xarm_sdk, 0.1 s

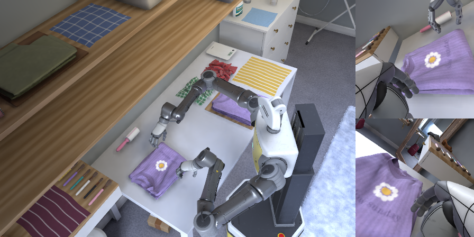R 702 -200 90, 5 5 -100, 65 76 7, 56, tips 13 15 134, 25 87 135, 6 87 136, -12 88 131. L 525 47 108, 2 0 -100, -99 15 -1, 55, tips 13 -15 134, 25 -86 136, 6 -87 135, -11 -87 131. Base. Camera 449 1015 1685, 7 -66 -75, -100 -2 -7
right.set_servo_cartesian([702.4, -200.2, 89.5, 176.1, 0.4, 139.2])
right.set_gripper_position(458)
right.move_thumb(12.7, 14.8, 134.2)
right.move_index(24.8, 86.7, 135.2)
right.move_middle(6.4, 87.0, 135.5)
right.move_ring(-11.8, 87.6, 131.5)
left.set_servo_cartesian([524.8, 46.7, 108.0, -179.1, 0.3, -98.4])
left.set_gripper_position(453)
left.move_thumb(12.8, -15.2, 134.3)
left.move_index(24.9, -86.4, 136.0)
left.move_middle(6.4, -87.0, 135.4)
left.move_ring(-11.4, -87.1, 131.3)
base.move(0.0, 0.0, 0.0)

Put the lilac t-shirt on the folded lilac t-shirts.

right.set_servo_cartesian([701.3, -201.1, 87.9, 176.1, 0.4, 139.2])
right.set_gripper_position(461)
right.move_thumb(12.5, 14.5, 134.2)
right.move_index(24.8, 86.3, 135.2)
right.move_middle(6.5, 86.3, 135.5)
right.move_ring(-11.8, 87.4, 131.4)
left.set_servo_cartesian([527.4, 27.3, 103.8, -178.5, 1.0, -89.9])
left.set_gripper_position(454)
left.move_thumb(12.2, -15.2, 134.3)
left.move_index(24.9, -86.6, 136.0)
left.move_middle(6.3, -87.1, 135.4)
left.move_ring(-11.4, -86.9, 131.3)
base.move(0.1, -0.1, 0.0)
